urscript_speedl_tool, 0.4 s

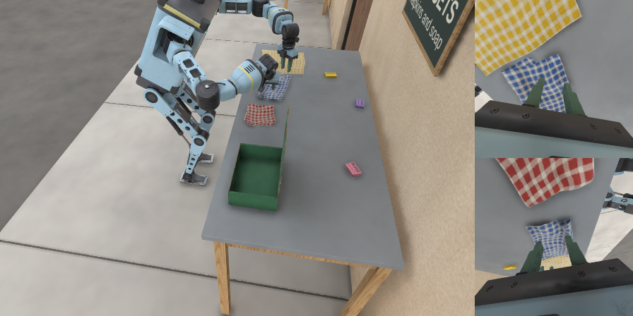R 149 870 1358, 9 86 50, -98 0 17, 44. L 267 892 1581, 0 100 0, 63 0 -78, 37. Base. Camera 973, 0 71 70, 100 0 0

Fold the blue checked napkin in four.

speedl(in_tool([0.000, 0.000, 0.000, 0.00, 0.00, 0.00]), a=5) # right
rq_move(153) # right
speedl(in_tool([0.029, -0.014, 0.034, 0.00, -0.01, -0.69]), a=5) # left
rq_move(176) # left
set_base([0.000, 0.000, 0.000])
